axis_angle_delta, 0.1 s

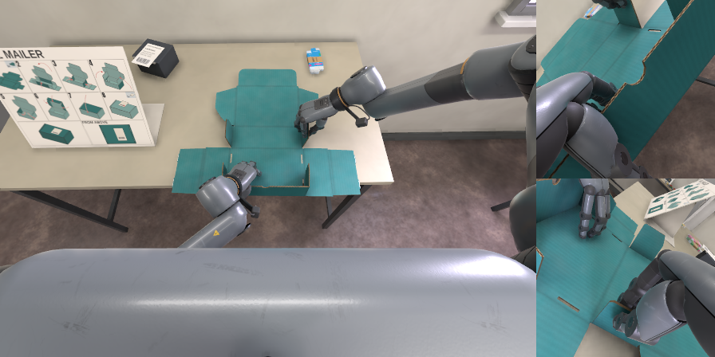R 551 -122 872, 1 10 -100, 0 100 10, 0, tips 16 37 123, 24 50 125, 6 51 123, -13 51 121. L 383 59 817, 3 0 -100, -93 36 -2, 96, tips 18 9 122, 29 -106 124, 6 -107 124, -18 -107 121. Base. Head 0 65. Camera 106 0 1485, 42 0 -91, 0 -100 0

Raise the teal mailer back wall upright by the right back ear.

right position: 0.2 0.0 -0.1; rotation: -0.06 0.93 -0.37 0.2; thumb: 0.3 2.6 -1.2; index: -0.1 -1.8 -0.8; middle: 0.0 -0.5 -0.2; ring: 0.0 -0.4 -0.2
left position: -0.2 0.2 -1.3; rotation: 0.25 0.97 0.00 3.5; thumb: 0.0 0.0 0.0; index: 0.0 0.0 0.0; middle: 0.0 0.1 0.2; ring: 0.0 0.0 0.0
base: 0.0 0.0 0.0
